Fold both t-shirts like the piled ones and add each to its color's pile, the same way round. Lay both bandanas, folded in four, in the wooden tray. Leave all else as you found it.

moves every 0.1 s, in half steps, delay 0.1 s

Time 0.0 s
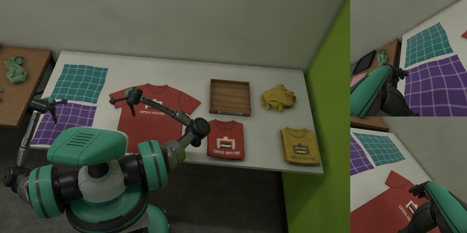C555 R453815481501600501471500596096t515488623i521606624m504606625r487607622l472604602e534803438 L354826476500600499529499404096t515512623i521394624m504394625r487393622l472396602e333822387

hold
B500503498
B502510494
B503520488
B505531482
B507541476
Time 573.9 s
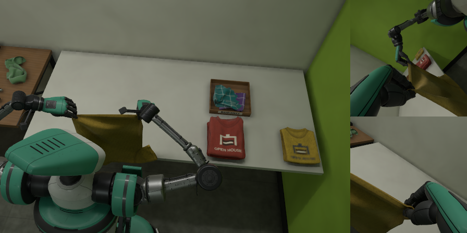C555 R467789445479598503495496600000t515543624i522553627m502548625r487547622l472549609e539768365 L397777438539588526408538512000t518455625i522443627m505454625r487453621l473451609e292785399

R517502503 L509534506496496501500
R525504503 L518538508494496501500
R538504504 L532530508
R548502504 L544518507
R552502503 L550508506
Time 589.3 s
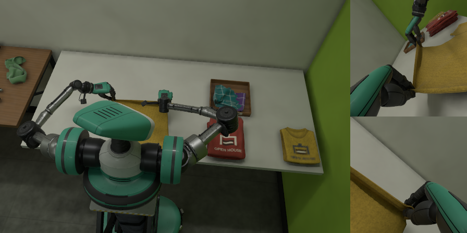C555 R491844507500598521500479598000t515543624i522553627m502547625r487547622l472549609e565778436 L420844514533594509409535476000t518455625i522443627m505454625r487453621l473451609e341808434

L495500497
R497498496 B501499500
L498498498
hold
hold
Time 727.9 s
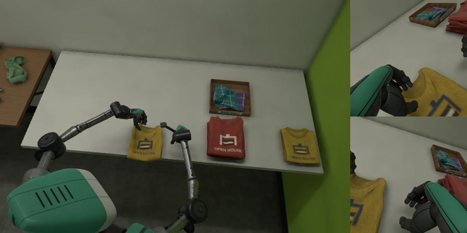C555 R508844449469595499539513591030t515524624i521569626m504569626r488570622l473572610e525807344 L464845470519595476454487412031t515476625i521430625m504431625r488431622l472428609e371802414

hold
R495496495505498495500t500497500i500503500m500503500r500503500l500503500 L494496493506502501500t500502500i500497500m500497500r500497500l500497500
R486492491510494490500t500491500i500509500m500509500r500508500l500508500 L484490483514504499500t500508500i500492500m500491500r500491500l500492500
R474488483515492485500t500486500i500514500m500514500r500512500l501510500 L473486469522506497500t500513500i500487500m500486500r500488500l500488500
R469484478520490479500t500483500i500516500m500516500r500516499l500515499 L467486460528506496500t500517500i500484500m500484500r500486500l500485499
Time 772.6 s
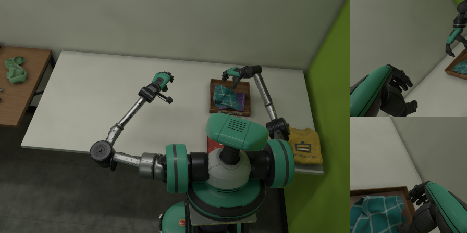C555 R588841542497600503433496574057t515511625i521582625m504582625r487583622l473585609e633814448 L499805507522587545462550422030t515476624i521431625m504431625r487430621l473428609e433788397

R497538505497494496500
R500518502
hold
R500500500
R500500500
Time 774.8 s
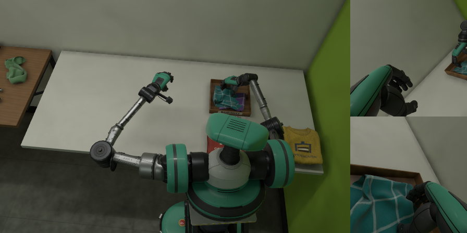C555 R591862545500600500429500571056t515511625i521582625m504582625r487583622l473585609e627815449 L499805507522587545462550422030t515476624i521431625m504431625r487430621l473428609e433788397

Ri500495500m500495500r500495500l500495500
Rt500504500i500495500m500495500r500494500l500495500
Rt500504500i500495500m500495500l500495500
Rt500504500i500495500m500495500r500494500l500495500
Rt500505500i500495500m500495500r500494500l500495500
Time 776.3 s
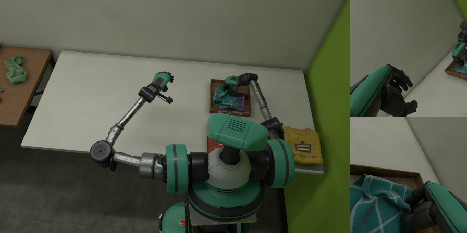C555 R591862545500600500429500571011t515532625i521558626m504558625r487554621l472559609e627815449 L499805507522587545462550422030t515476624i521431625m504431625r487430621l473428609e433788397

Rt500506500i500494500m500495500r500495500l500495500
Rt500506500i500493499m500495500r500495500l500495500
Rt500507499i500493498m500495500l500495500
Rt500509499i500494498m500494499l500495500
Rt500512497i499493498m500497498
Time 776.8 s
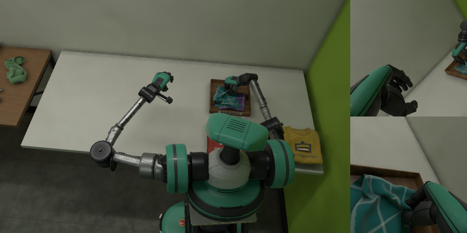C555 R591862545500600500429500571000t515537626i521552626m504552627r487547622l472551609e627815449 L499805507522587545462550422030t515476624i521431625m504431625r487430621l473428609e433788397

Rt502527489i498485494m501493496
Rt505541479i497476489m501488493
Rt506545475i498475488m501486493
hold
hold
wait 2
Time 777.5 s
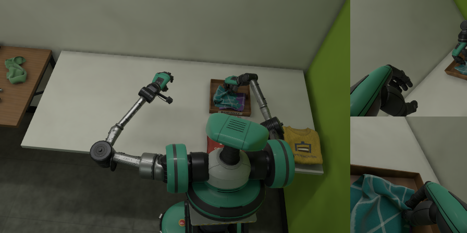C555 R591862545500600500429500571000t515538626i521551626m505553627r487547622l472548609e627815449 L499805507522587545462550422030t515476624i521431625m504431625r487430621l473428609e433788397

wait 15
R500492498
R500482498
R497468496
R497458496
R497456495
R498456492500502500500
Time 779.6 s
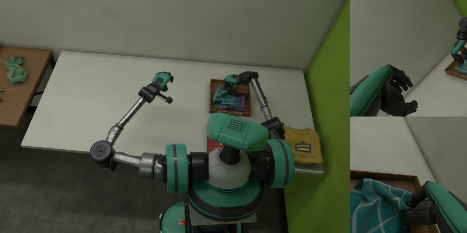C555 R590857545500600500430500571000t515538626i521551626m505553627r487547622l472548609e628815449 L499805507522587545462550422030t515476624i521431625m504431625r487430621l473428609e433788397

R496456491500504500500
R496458491500506500500
R498462492498508500500
R498466492498508500500
R497474495
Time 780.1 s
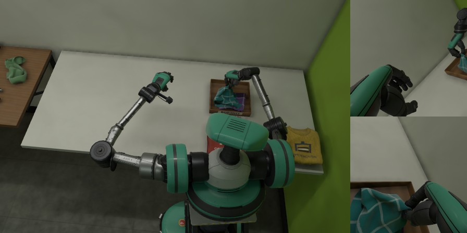C555 R590846543500600500432500574000t515538626i521551626m505553627r487547622l472548609e631814449 L499805507522587545462550422030t515476624i521431625m504431625r487430621l473428609e433788397

R497482496500504500500
R500490498
hold
hold
hold
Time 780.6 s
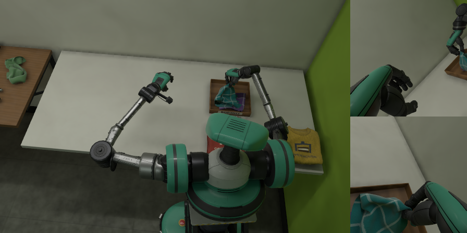C555 R589842542500600500435500576000t515538626i521551626m505553627r487547622l472548609e632813449 L499805507522587545462550422030t515476624i521431625m504431625r487430621l473428609e433788397

hold
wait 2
R499486494502502500500
R500472490502504502500
R499454484505508505500
R500442480508510507500
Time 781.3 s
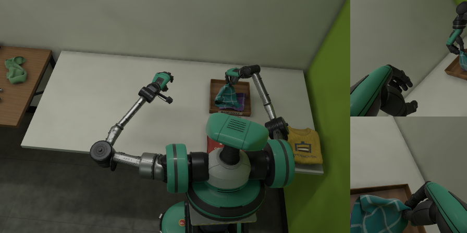C555 R589839541499600501436499577000t515538626i521551626m505553627r487547622l472548609e633814448 L499805507522587545462550422030t515476624i521431625m504431625r487430621l473428609e433788397

R499434478508510507500
R499434478507510505500
R496436480507510505500
R498434482508510507500
R499432484508510507500m500485492e516490499
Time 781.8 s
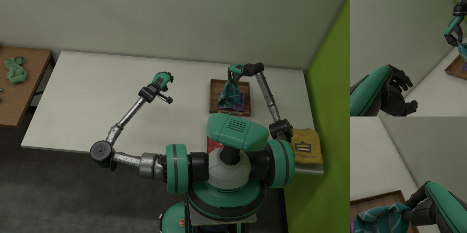C555 R588824536495600508443490582000t515538626i521551626m505553627r487547622l472548609e638815446 L499805507522587545462550422030t515476624i521431625m504431625r487430621l473428609e433788397

R499434484509510506500
R499434484509510506500
R499434484509510506500t507545475i497475487
R497432484509510504500
R497432486509510504500
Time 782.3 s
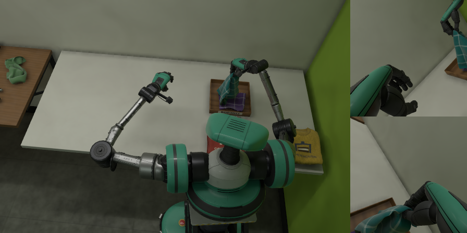C555 R587807532490598517452480585000t514538626i521551626m501553627r487547622l472548609e641812446 L499805507522587545462550422030t515476624i521431625m504431625r487430621l473428609e433788397

R497432486509510504500
R498434488509508506500
R498432488511508506500
R498434490509510504500
R498432490511510504500
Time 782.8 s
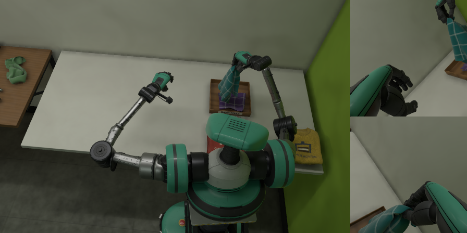C555 R587790530487596527460470587000t514538626i522551626m501553627r487547622l472548609e641808448 L499805507522587545462550422030t515476624i521431625m504431625r487430621l473428609e433788397

R496432493511508504500
R496432493511508504500
R496432493511508504500
R496434493511510506500
R496434493511510506500
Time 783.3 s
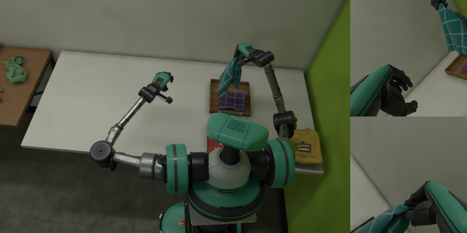C555 R586773528486592537468461586000t514538626i522551626m501553627r487547622l472548609e639802451 L499805507522587545462550422030t515476624i521431625m504431625r487430621l473428609e433788397

R494432493513508503500
R495434495513508503500
R495440497511508502500
R495448497509506502500
R495460497509504502500
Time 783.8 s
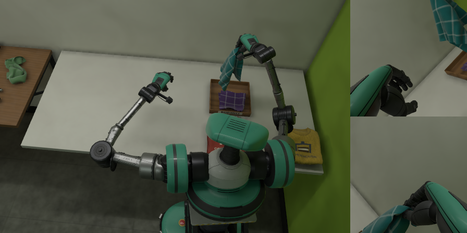C555 R585756527486587547476451584000t514538626i522551626m501553627r487547622l472548609e636794454 L499805507522587545462550422030t515476624i521431625m504431625r487430621l473428609e433788397

R498472498
R500484500504502501500
hold
hold
hold
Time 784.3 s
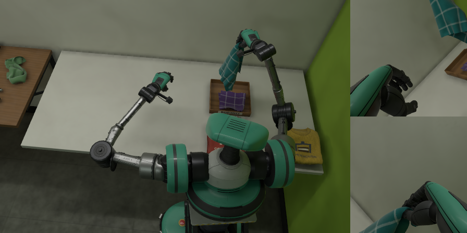C555 R584749527486585552478447582000t514538626i522551626m501553627r487547622l472548609e635791455 L499805507522587545462550422030t515476624i521431625m504431625r487430621l473428609e433788397

hold
hold
hold
hold
hold
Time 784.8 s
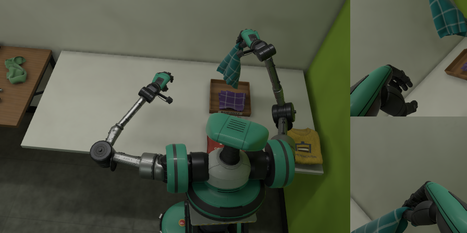C555 R584750527486585552478447582000t514538626i522551626m501553627r487547622l472548609e635791455 L499805507522587545462550422030t515476624i521431625m504431625r487430621l473428609e433788397

hold
hold
hold
hold
hold
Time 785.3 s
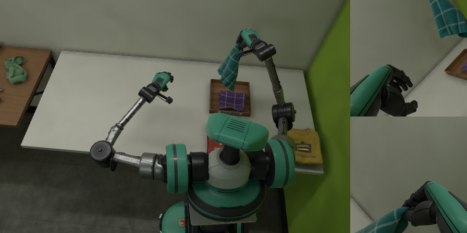C555 R584750527486585552478447582000t514538626i522551626m501553627r487547622l472548609e635791455 L499805507522587545462550422030t515476624i521431625m504431625r487430621l473428609e433788397

hold
hold
hold
hold
hold
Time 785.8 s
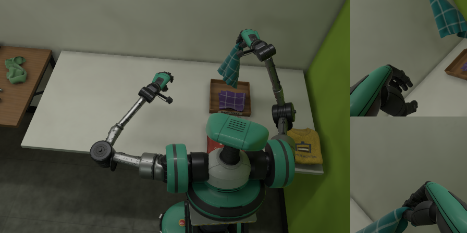C555 R584750527486585552478447582000t514538626i522551626m501553627r487547622l472548609e635791455 L499805507522587545462550422030t515476624i521431625m504431625r487430621l473428609e433788397

hold
hold
hold
hold
hold
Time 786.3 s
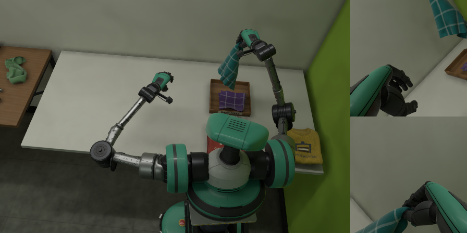C555 R584750527486585552478447582000t514538626i522551626m501553627r487547622l472548609e635791455 L499805507522587545462550422030t515476624i521431625m504431625r487430621l473428609e433788397

hold
hold
hold
hold
hold
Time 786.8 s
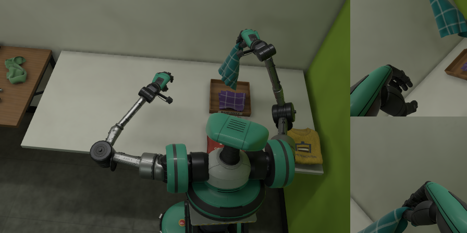C555 R584750527486585552478447582000t514538626i522551626m501553627r487547622l472548609e635791455 L499805507522587545462550422030t515476624i521431625m504431625r487430621l473428609e433788397

hold
hold
hold
hold
hold
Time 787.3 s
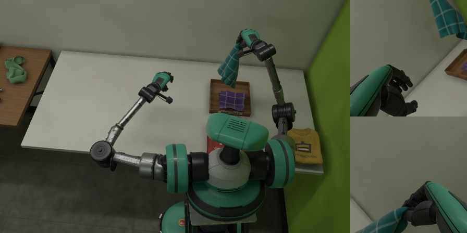C555 R584750527486585552478447582000t514538626i522551626m501553627r487547622l472548609e635791455 L499805507522587545462550422030t515476624i521431625m504431625r487430621l473428609e433788397

hold
hold
hold
hold
hold
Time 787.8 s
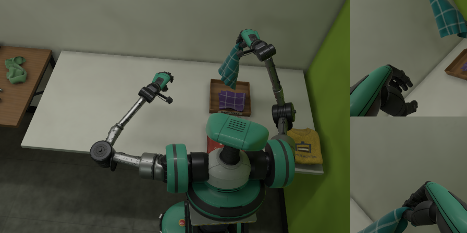C555 R584750527486585552478447582000t514538626i522551626m501553627r487547622l472548609e635791455 L499805507522587545462550422030t515476624i521431625m504431625r487430621l473428609e433788397

hold
hold
hold
hold
hold
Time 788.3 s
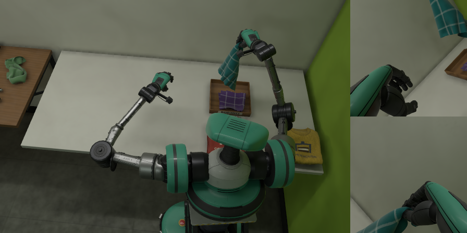C555 R584750527486585552478447582000t514538626i522551626m501553627r487547622l472548609e635791455 L499805507522587545462550422030t515476624i521431625m504431625r487430621l473428609e433788397

hold
hold
hold
hold
hold
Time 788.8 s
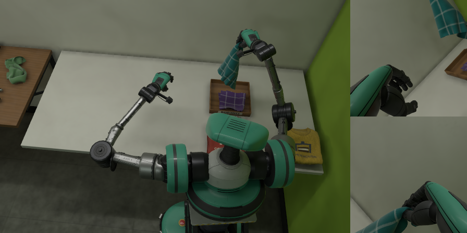C555 R584750527486585552478447582000t514538626i522551626m501553627r487547622l472548609e635791455 L499805507522587545462550422030t515476624i521431625m504431625r487430621l473428609e433788397

hold
hold
B500500501
B500501507
B500503516
B501505527
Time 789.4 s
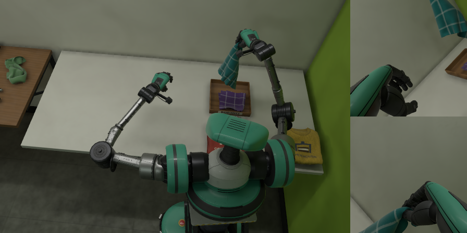C555 R582750528486585551478447582000t514538626i522551626m501553627r487547622l472548609e634791456 L498805507522587545463550422030t515476624i521431625m504431625r487430621l473428609e433788397

B501507538
R496500499 B501509549
B500511558
B501512566
B501513573
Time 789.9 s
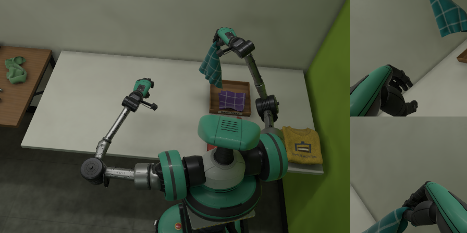C555 R552750529478585548465447577000t514538626i522551626m501553627r487547622l472548609e617791465 L472805495514587548476550417030t515476624i521431625m504431625r487430621l473428609e426788378

B501514578
B500516582
B500516584
B500516585
B501515585
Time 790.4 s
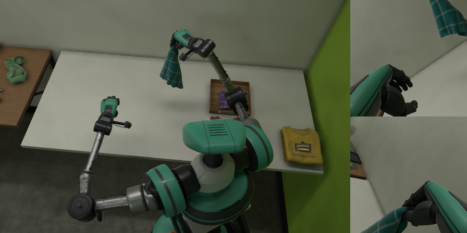C555 R500750520465585540445447564000t514538626i522551626m501553627r487547622l472548609e582791477 L433805465500587550500550413030t515476624i521431625m504431625r487430621l473428609e422788341

B501515583
B501514578
B500514572
B501512565
B501511557
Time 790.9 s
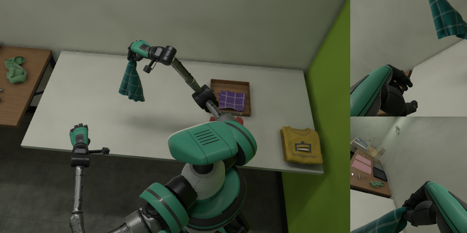C555 R454750497456585529429447546000t514539626i522551626m501553627r487547622l472548609e543791478 L404805426487587548524550417030t515476624i521431625m504431625r487430621l473428609e428788303

B501509548
B500507538
B500504527
B500503515
hold
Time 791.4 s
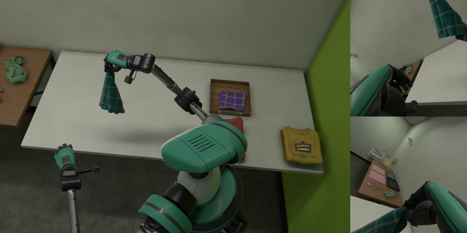C555 R433750481452585523423447536000t514539626i522551626m501553627r487547622l472548609e522791474 L394805403480587546535550421030t515476624i521431625m504431625r487430621l473428609e436788283

hold
hold
hold
hold
hold
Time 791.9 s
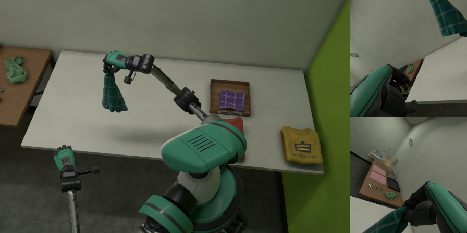C555 R433750480452585522423447536000t514539626i522551626m501553627r487547622l472548609e521791473 L394805402480587546535550421030t515476624i521431625m504431625r487430621l473428609e437788281

hold
hold
hold
hold
hold
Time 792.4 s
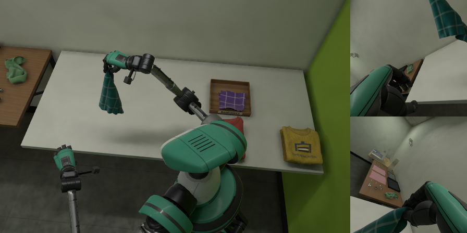C555 R433750480452585523423447536000t514539626i522551626m501553627r487547622l472548609e521791473 L394805403480587546535550421030t515476624i521431625m504431625r487430621l473428609e437788281

hold
hold
hold
hold
hold
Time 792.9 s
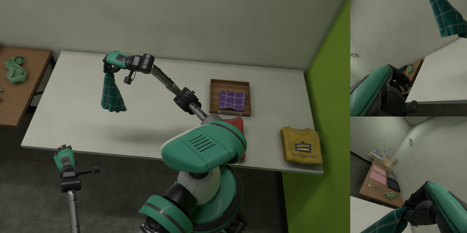C555 R433750480452585523423447536000t514539626i522551626m501553627r487547622l472548609e521791473 L394805403480587546535550421030t515476624i521431625m504431625r487430621l473428609e437788281

hold
hold
hold
hold
hold
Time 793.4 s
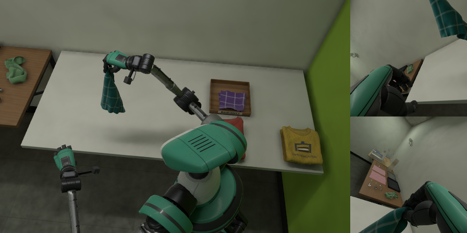C555 R433750480452585523423447536000t514539626i522551626m501553627r487547622l472548609e521791473 L394805403480587546535550421030t515476624i521431625m504431625r487430621l473428609e437788281

hold
hold
hold
hold
hold
